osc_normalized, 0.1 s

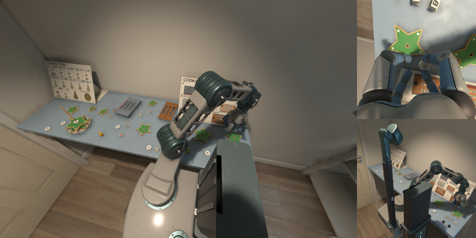R -287 -434 72, 0 0 -100, 86 -51 0, 42, tips 0 -30 156, 31 0 157, 0 30 157, -29 0 156. Base. Head -78 50. Camera -44 88 703, 13 -63 -77, -98 -21 0

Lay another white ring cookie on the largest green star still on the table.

[0.000, 0.000, 0.000, 0.000, 0.000, 0.000, 0.51, 0.000, 0.000, 0.000, 0.000, 0.000, 0.000, 0.000, 0.000, 0.000, 0.000, 0.000, 0.000, 0.027, 0.000, 0.001, 0.000, 0.000]
